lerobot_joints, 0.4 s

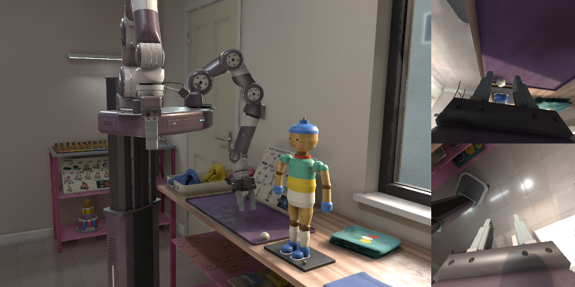R joints 40 16 13 121 1 30 97, 296 -388 451, 1 0 -100, 68 -73 1, 45. L joints 38 55 80 64 137 35 148, 260 244 98, 35 -23 -91, 54 84 0, 44. Torso joints 990. Base. Camera 967 -1151 606, -52 84 -15, 85 53 1
{"right_j1.pos": 40.1, "right_j2.pos": 16.4, "right_j3.pos": 12.6, "right_j4.pos": 121.0, "right_j5.pos": 0.5, "right_j6.pos": 29.8, "right_j7.pos": 96.6, "right_grip.pos": 48, "left_j1.pos": 37.8, "left_j2.pos": 54.9, "left_j3.pos": 79.6, "left_j4.pos": 64.1, "left_j5.pos": 137.3, "left_j6.pos": 34.6, "left_j7.pos": 148.2, "left_grip.pos": 47, "t1.pos": 990.2, "forward.pos": 0.0, "left.pos": 0.0, "turn_left.pos": 0.0}

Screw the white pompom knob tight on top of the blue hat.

{"right_j1.pos": 40.1, "right_j2.pos": 15.8, "right_j3.pos": 12.7, "right_j4.pos": 121.6, "right_j5.pos": 0.6, "right_j6.pos": 29.6, "right_j7.pos": 96.5, "right_grip.pos": 48, "left_j1.pos": 38.5, "left_j2.pos": 54.9, "left_j3.pos": 79.7, "left_j4.pos": 64.2, "left_j5.pos": 137.0, "left_j6.pos": 34.6, "left_j7.pos": 147.8, "left_grip.pos": 47, "t1.pos": 990.1, "forward.pos": 79.2, "left.pos": -45.1, "turn_left.pos": 0.1}
